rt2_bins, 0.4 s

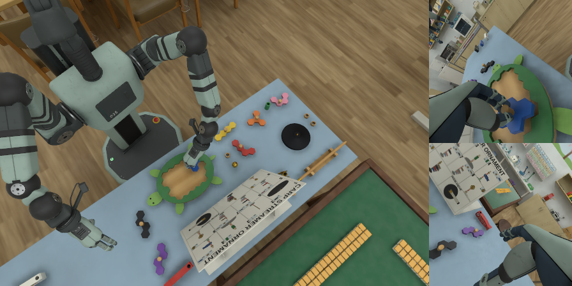R 459 -323 958, 0 0 -100, 100 0 0, 81, tips 13 -11 103, 20 89 104, 5 90 105, -8 33 56. L 447 55 783, 1 0 -100, -6 100 0, 5, tips 13 -30 105, 21 -49 106, 5 -46 105, -9 -36 47. Base. Camera 732 -116 1797, -25 27 -93, 73 68 0

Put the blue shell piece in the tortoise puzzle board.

0 128 128 128 128 128 128 0 128 128 128 128 128 128 128 128 128 128 128 128 130 129 124 116 138 143 255 128 128 128 128 128 128 128 128 128 128 128 128 128 128 128
